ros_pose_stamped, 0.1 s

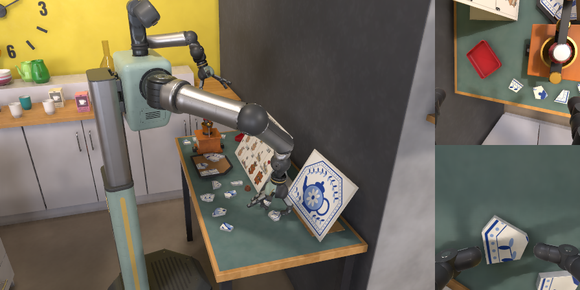R 450 -394 25, -5 4 -100, -67 74 6, 49, tips 0 -34 130, 23 103 129, 0 33 132, -23 103 129. L 493 356 325, 28 -21 -94, -93 16 -32, 126, tips 0 76 145, 23 -103 129, 0 -74 147, -23 -103 129. Base. Camera -192 -1390 903, 33 83 -44, 92 -38 -3
right_pose: {position: {x: 0.4498, y: -0.3942, z: 0.0253}, orientation: {x: 0.362, y: -0.932, z: -0.025, w: 0.016}}
right_gripper: {position: 0.0494}
right_thumb: {thumb_x: 0.0000, thumb_y: -0.0342, thumb_z: 0.1302}
right_index: {index_x: 0.0230, index_y: 0.1028, index_z: 0.1290}
right_middle: {middle_x: 0.0000, middle_y: 0.0329, middle_z: 0.1321}
right_ring: {ring_x: -0.0230, ring_y: 0.1026, ring_z: 0.1289}
left_pose: {position: {x: 0.4931, y: 0.3564, z: 0.3251}, orientation: {x: -0.625, y: 0.759, z: -0.175, w: 0.043}}
left_gripper: {position: 0.1261}
left_thumb: {thumb_x: 0.0000, thumb_y: 0.0756, thumb_z: 0.1450}
left_index: {index_x: 0.0230, index_y: -0.1028, index_z: 0.1291}
left_middle: {middle_x: 0.0000, middle_y: -0.0741, middle_z: 0.1465}
left_ring: {ring_x: -0.0230, ring_y: -0.1028, ring_z: 0.1291}
base: {forward: 0.0000, left: 0.0000, turn_left: 0.000}

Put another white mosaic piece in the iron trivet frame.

right_pose: {position: {x: 0.4511, y: -0.3927, z: 0.0162}, orientation: {x: 0.362, y: -0.932, z: -0.026, w: 0.016}}
right_gripper: {position: 0.0500}
right_thumb: {thumb_x: 0.0000, thumb_y: -0.0352, thumb_z: 0.1303}
right_index: {index_x: 0.0230, index_y: 0.1028, index_z: 0.1291}
right_middle: {middle_x: 0.0000, middle_y: 0.0327, middle_z: 0.1321}
right_ring: {ring_x: -0.0230, ring_y: 0.1026, ring_z: 0.1288}
left_pose: {position: {x: 0.4933, y: 0.3566, z: 0.3249}, orientation: {x: -0.625, y: 0.759, z: -0.175, w: 0.042}}
left_thumb: {thumb_x: 0.0000, thumb_y: 0.0758, thumb_z: 0.1449}
left_index: {index_x: 0.0230, index_y: -0.1027, index_z: 0.1292}
left_ring: {ring_x: -0.0230, ring_y: -0.1027, ring_z: 0.1292}
